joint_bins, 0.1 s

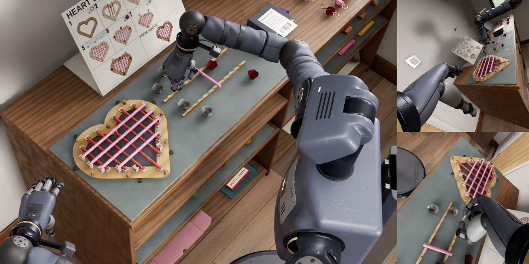R joints 8 59 4 95 74 -95 -48, 417 -478 114, -23 -27 -94, 55 76 -35, 8, tips 18 31 106, 18 63 107, 7 44 74, -10 41 66, -21 39 59. L joints 71 18 -46 45 108 -82 -70, 660 70 248, -3 -41 -91, -5 91 -40, 96, tips 15 12 123, 21 -106 124, 4 -106 125, -13 -107 122, -28 -104 102. Torso joints 708. Camera 296 711 1621, 3 -56 -83, -99 -14 5

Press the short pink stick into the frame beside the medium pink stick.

116 128 144 122 138 128 113 21 128 128 128 128 128 128 128 128 128 128 128 128 128 128 128 128 128 128 128 128 128 128 255 128 128 128 128 128 128 128 128 128 128 128 128 128 128 128 128
